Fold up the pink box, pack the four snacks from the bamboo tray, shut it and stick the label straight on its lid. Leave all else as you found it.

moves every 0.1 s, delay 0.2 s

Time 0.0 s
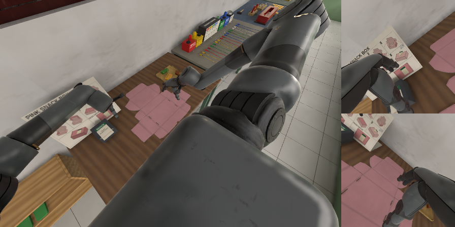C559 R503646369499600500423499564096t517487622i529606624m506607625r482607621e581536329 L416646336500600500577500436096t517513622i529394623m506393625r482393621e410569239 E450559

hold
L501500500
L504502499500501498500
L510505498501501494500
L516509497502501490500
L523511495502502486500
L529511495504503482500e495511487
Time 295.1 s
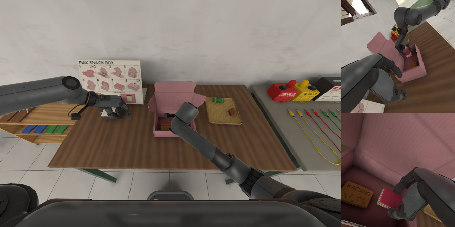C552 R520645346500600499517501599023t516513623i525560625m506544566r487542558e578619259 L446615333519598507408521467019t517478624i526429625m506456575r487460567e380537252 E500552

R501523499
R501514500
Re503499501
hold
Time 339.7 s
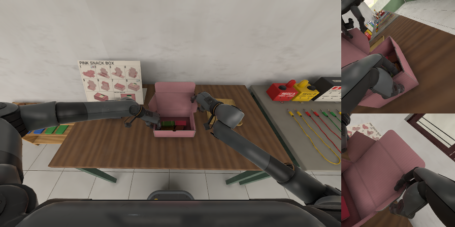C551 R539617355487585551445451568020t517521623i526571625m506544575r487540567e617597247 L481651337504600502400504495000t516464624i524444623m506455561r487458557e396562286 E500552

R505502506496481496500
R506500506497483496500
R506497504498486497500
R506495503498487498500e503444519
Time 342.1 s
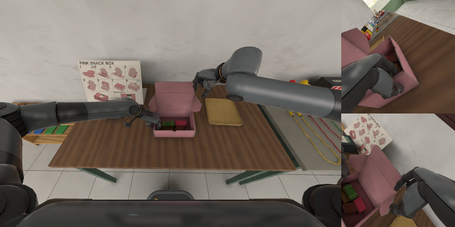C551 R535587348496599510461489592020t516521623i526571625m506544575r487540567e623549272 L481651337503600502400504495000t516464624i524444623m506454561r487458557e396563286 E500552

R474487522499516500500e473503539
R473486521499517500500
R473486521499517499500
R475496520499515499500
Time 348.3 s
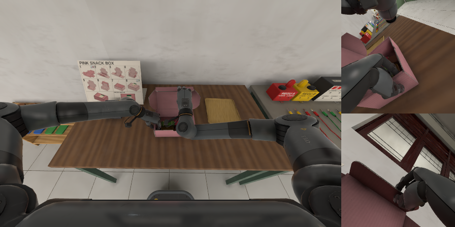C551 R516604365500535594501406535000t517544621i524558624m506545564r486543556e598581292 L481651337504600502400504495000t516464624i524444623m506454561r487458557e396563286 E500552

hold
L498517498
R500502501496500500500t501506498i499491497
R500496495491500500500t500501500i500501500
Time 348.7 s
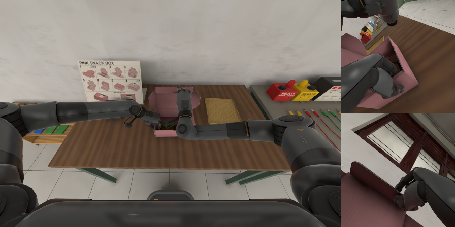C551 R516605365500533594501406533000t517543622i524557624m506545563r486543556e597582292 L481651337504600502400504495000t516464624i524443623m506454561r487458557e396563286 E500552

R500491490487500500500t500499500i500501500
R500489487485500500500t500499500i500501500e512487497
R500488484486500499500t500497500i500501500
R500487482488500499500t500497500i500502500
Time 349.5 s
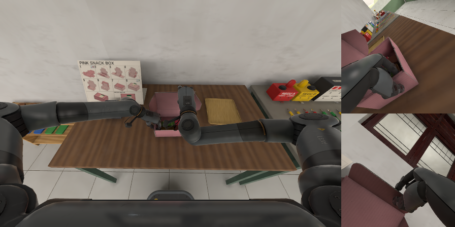C551 R516596353500559581500419559000t516537622i525563625m506545564r487542557e605575288 L481651337504600502400504495000t516464624i524443623m506454561r487458557e397563286 E500552

R527499493488487497500i500502500m500499505r500499505
R531503498489485497500i500499500m500499504
R532505501489485497500t500499500
R532506502489485497500m500500501r500500501
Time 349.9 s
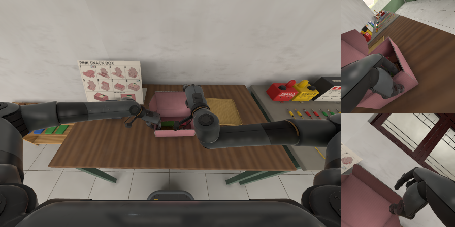C551 R525593344492574567487433573023t516520623i526575625m506544573r487541565e622559273 L481651337504600502400504495000t516464624i524443623m506454561r487458557e397563286 E500552

R531506502489485498500
R531506502490484498500
R530506504490484499500
R529507506489484500500
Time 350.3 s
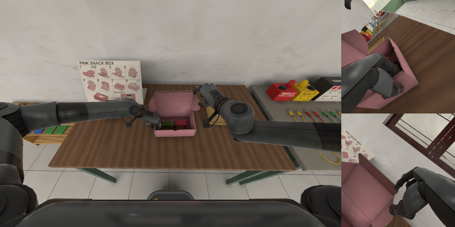C551 R538595343482583552468445577023t516519623i526574625m506544575r487540567e629542254 L481651337504600502400504495000t516464624i524443623m506454561r487458557e397563286 E500552

R522509508490486502500
R513510508492490503500
R509511509493494504500
R508509509494495505500
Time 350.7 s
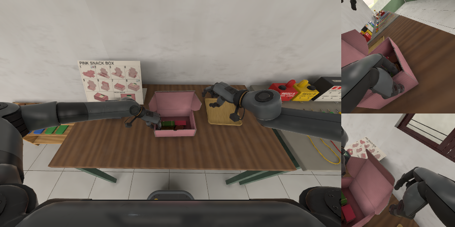C551 R549598344472589536452455575023t516519623i526574625m506544575r487541567e630539247 L481651337504600502400504495000t516464624i524443623m506454561r487458557e397563286 E500552

R508508511494495506500e504530499
R508510516493493510500e501540505
R508514520491493513500
R507516522491493514500
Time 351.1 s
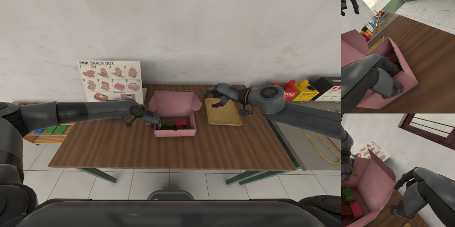C551 R552601347462589525449458575023t516519623i526574625m506544575r487541567e631552248 L481650337504600502400504495000t516464624i524443623m506454561r487458557e397562286 E500552

R506517521491493514500
R505516521491492514500
R506516521490492514500
R506516521490493514500
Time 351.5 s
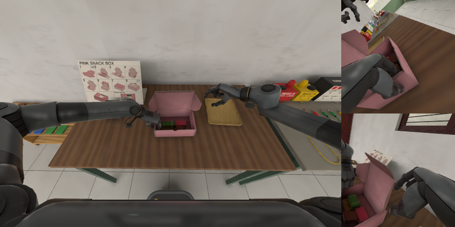C551 R555607353445583510450457575023t516519623i526574625m506544575r487541567e629565253 L481651337504600502400504495000t516464624i524443623m506454561r487458557e396563286 E500552

R506517521491493514500
R505517521491493514500
R504515519492494512500
R502509512495497507500
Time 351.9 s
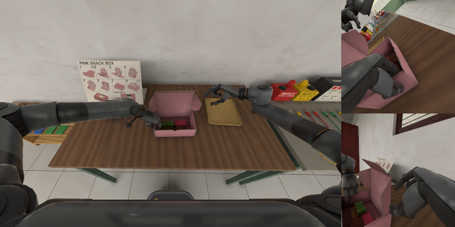C551 R557612360428569492450457575023t516519623i526574625m506544575r487541567e622577264 L481651337504600502400504495000t516464624i524443623m506454561r487458557e397563286 E500552

R501504505
hold
hold
Rt500499500i500501500
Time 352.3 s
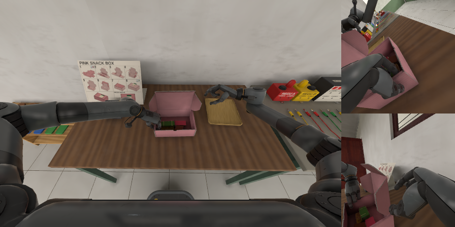C552 R557615364421559483451456575023t516519623i526574625m506544575r487541567e616582271 L481651337504600502400504495000t516464624i524443623m506454561r487458557e397563286 E500552

Rt500495501i501507501m500500506r500499502
Rt500484501i501515501m500509527r500499518
Rt500475500i502524500m500534545r500515543
Rt501475498i502523498m500556540r497547551
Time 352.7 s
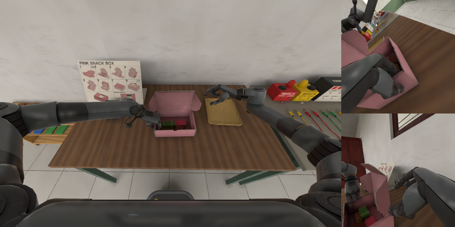C551 R557615364421559483451457576034t516513624i527582626m506544586r487539573e616582271 L481651337504600502400504495000t516464624i524443623m506454561r487458557e397563286 E500552

Rt501484497i501513498m500548520r495560533
Ri501507498m500530503r496545510
Rt500497499m500513499
Rr499512498
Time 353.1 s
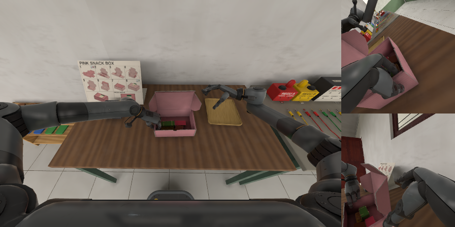C551 R557615364421560483451457576095t517489622i529604624m506598626r484590623e616582271 L481651337504600502400504495000t516464624i524443623m506454561r487458557e397563286 E500552

Rm500503500
hold
hold
hold
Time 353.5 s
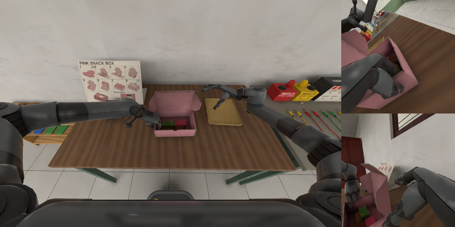C551 R557615364421560483451457576096t517487622i529606623m506607625r482607621e616582271 L481651337504600502400504495000t516464624i524443623m506454561r487458557e397563286 E500552

Le501512498
Le499522493
Le498532488
Le499537485
Le501538483
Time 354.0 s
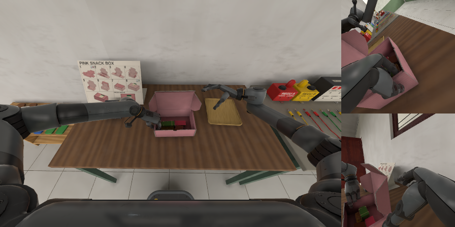C551 R557615364421560483451457576096t517487622i529606623m506607625r482607621e616582271 L481651337504600502400504496000t516464624i524443623m506454561r487458557e396565285 E500552

R500502503 Le504539483
Le506540482
Le509540482
Le512539481
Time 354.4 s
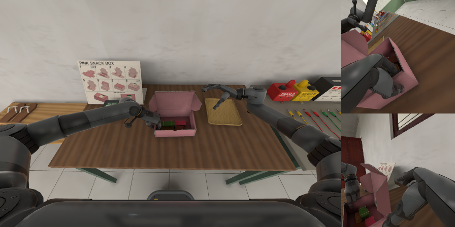C551 R557615364421560483451457576096t517487622i529606623m506607625r482607621e616582271 L481651337504600502400504496000t516464624i524443623m506454561r487458557e396582276 E500552

Le515539481
Le515533484
hold
hold
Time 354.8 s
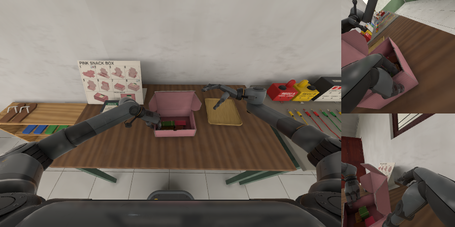C551 R557615364421560483451457576096t517487622i529606623m506607625r482607621e616582271 L481651337504600502400504496000t516464624i524443623m506454561r487458557e399593271 E500552

Rt500501501i500499501m500499500r500499500 L498513498t502485496m500500502
R499502502t500506502i499494502m500493500r501493500 L498509498t501493498i500504498m500500501
Rt500512502i499489501m500488500r501488500 L499504498t500501500i500500499
Rt500514502i499486501m500489500r501489500 L499497498i500499500
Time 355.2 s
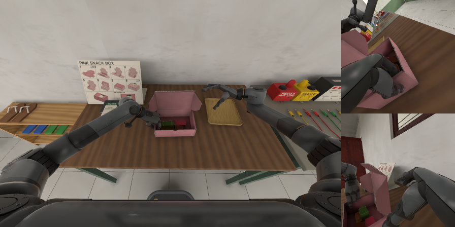C552 R557615364421560483451457576096t517487622i529605624m506606625r482606621e616582271 L481650337504600502400504495000t516464624i524443624m506454561r487458557e400596269 E500552

Rt500511500m500489500r501489500 L499489499t500502500i500499500
Rt500509499i499491499m500488500r501489500 L499480500t500502500i500499500
Rt500507500i500497500m500495500r500496500 L500474500t500505500i500497500m500500501r500500501
Rt500504500i500496500m500495500r500496500 L499471500t501511500i501489501m500502506r500501505
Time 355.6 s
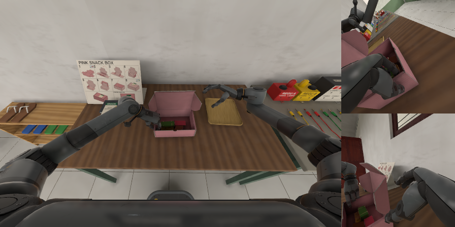C552 R557616363421559483451457576074t517502624i528591625m506593625r483593621e616582270 L481648336503600500400503495002t516466624i525441624m506454562r487458557e400595268 E500552

Rt500503500m500499500 L491470500500500496500t501512500i501488501m500502508r500501505
Rt500511499i500493499m500496499 L481471499499500492500i501492501m500500506r500501505
Rt499500500i500499500m500499500 L467475497499500487500m500500506r500501505
L457479496500499483500m500500505r500501504
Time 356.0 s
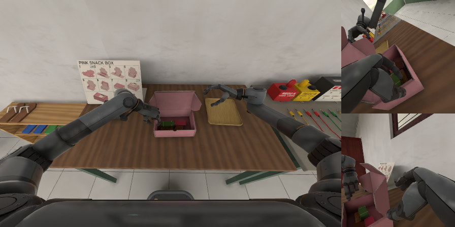C552 R557616363421559483451457576059t517510624i527585625m506585625r484585621e616582270 L478635336507600501400507495018t517477624i526430625m506456568r487459562e395590267 E500552

Rt500495500 L454483496499498481500
L456484498498498481500m500500502r500500501
L468487505495495484500r500500501
L481490512491492487500
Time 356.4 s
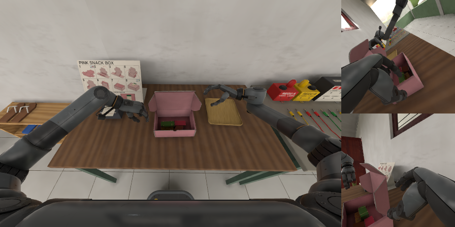C552 R557616363421559483451457576059t517509624i527584625m506585625r484585621e617582270 L462625334531595500405531494021t517479624i526428625m506456574r487460566e388589254 E500552

L492494518488490489500
L498495520487489491500
R500500500 L502496521487489492500
L503497521487489493500
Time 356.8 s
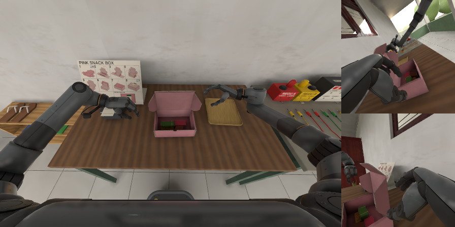C552 R557616363421559483451457576059t517509624i527584625m506585625r484585621e616582270 L455621340549587493415547477021t517480624i526428625m506456575r487460567e390591255 E500552

L503497521487489493500
L503497521487489493500
L503497520487489493500
L503497520487488493500
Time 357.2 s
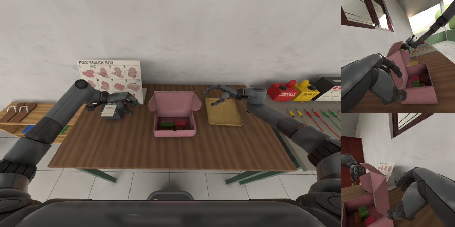C552 R557616363421560483451457576059t517509624i527584625m506585625r484585621e616582270 L456619347559580486424549457021t517480624i526428625m506456575r487460567e393592260 E500552

L503496520487488493500
L503497520487489493500
L503497520487489493500
L503497519488489493500
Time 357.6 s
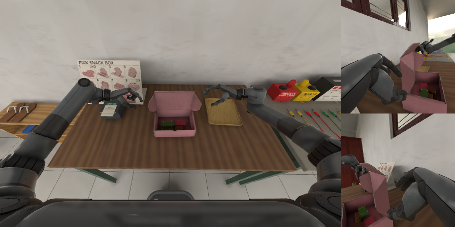C552 R557616363421560483451457576059t517509624i527584625m506585625r484585621e616582270 L458617357571568482440545434021t517480624i526428625m506456575r487460567e396593265 E500552

L502498511493493496500
hold
hold
hold
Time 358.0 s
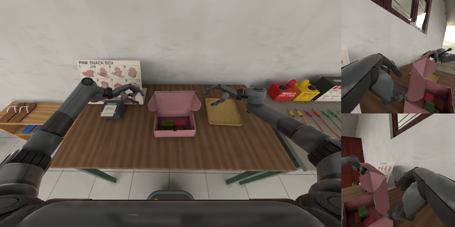C552 R557616363421559483451457576059t517509624i527584625m506585625r484585621e616582270 L460616363578560481452538421021t517480624i526428625m506456575r487460567e397593267 E500552

L500500500
hold
R500499499
R500499497
R500499497
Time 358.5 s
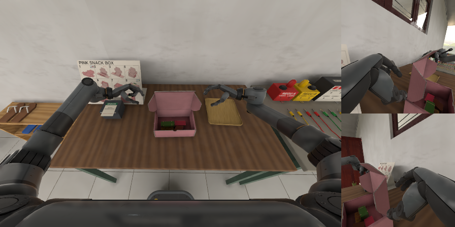C552 R557616363421559483451457576059t517509624i527584625m506585625r484585621e616582270 L460616363578560482452539421021t517480624i526428625m506456575r487460567e397593266 E500552

hold
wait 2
Lt500502500i500497501m500500502
Lt500510501i501487502m500498515r500501508
Lt500522501i502476501m500480538r500495531
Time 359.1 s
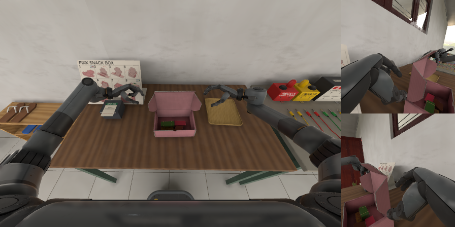C552 R557615363421559483451457576059t517509624i527584625m506585625r484585621e617581269 L460616363578560482452539421021t517480624i526428625m506456575r487460567e397593267 E500552

Lt500527499i502475499m500450545r498464551
Lt500523496i502480496m500443530r495436542
Lt500513497m500463510r495442519
Lm500482500r497472502
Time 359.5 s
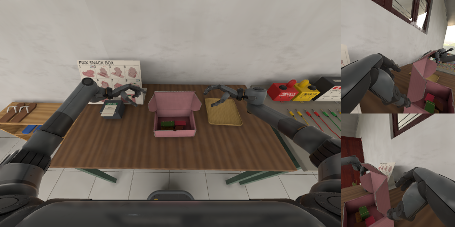C552 R557615363421559483451457576059t517509624i527584625m506585625r484585621e617581269 L460616363578560482452539421076t517504624i528402626m506423622r486441613e397594267 E500552

Lm500492500r499489498
Lt500499500i500503501m500501500r500499499
R497500501 L503500500t500494502i499511502m500510500r500506499
R493500502500499499500 L507500500t500489502i498516501m500511500r501512500
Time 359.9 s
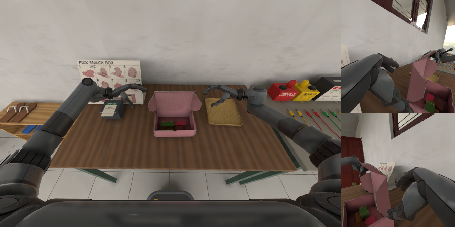C552 R557615363421559483451457576059t517509624i527584625m506585625r484585621e617581269 L460616363578560482452539421096t517513622i529394623m506394625r482396621e397594267 E500552

R490500502 L510499501t500484501i499513500m500511500r501512500e500498502
R490499503499499500500 L510499501t500487500i499510500m500512500r501512500
R490500503 L510499500t500491500i500505500m500505500r500505500
R490500503499500499500 L510500500t500496500m500505500r500505500
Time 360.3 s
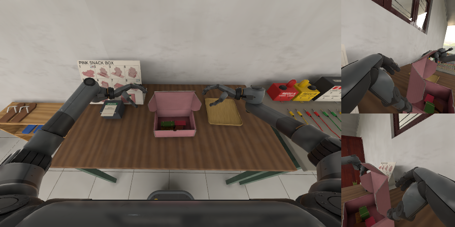C552 R555615363422560482450457575059t517509624i527584625m506585625r484585621e616581270 L462615363578560482452539421077t517501624i527410625m506407625r483407621e398593267 E500552

R490500503499500499500 L510500500501499500500t500495500i500501500m500501500
R489499502 L511499500t500501500r500501500
R489500502499499500500 L511500500t500499500i500501500m500501500r500501500
R488500502 L512500500t501490500i499507500m500504500
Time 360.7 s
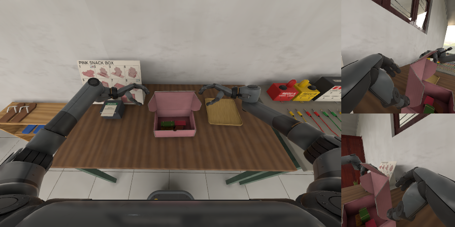C552 R550615365423560481449459576059t517509624i527584625m506585625r484585621e614582273 L467615364578560483452539421061t517492624i527415625m506414625r484415621e398594267 E500552

R488500502 L513500500t500501500i500500499m500501500
R487500502499500499500 L513499500t500501500i500498500
R486500501 L513499500
R486500500 L514500500
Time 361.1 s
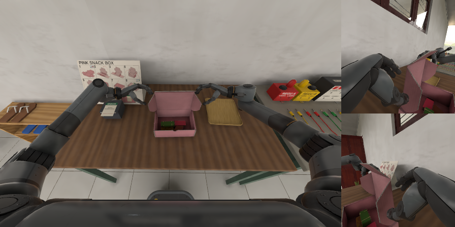C552 R545615365423560479448460576059t517509624i527584625m506585625r484585621e613582274 L472615364578560483452539421053t517487624i527419625m506417625r484416621e399595268 E500552

R485500500 L515500500
R485500499 L515500500
R484500498 L516500498501500499500
R484500497501499501500 L516500497502500499500e502501501
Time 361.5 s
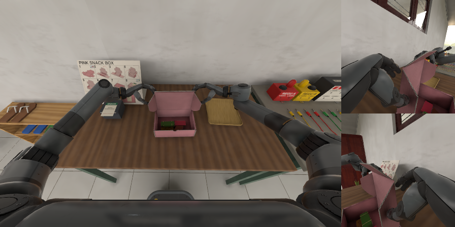C552 R538615366423561479448461576059t517509624i527584625m506585625r484585621e612583276 L478615364578560483452539421059t517491624i527415625m506416625r484416621e401595270 E500552

R487501493504499502500 L512501492505501499500
R492502486508498503500t500501500 L507503485509502498500
R496504481512497503500 L504505480513503497500
R499505479515496504500 L502506479515504496500
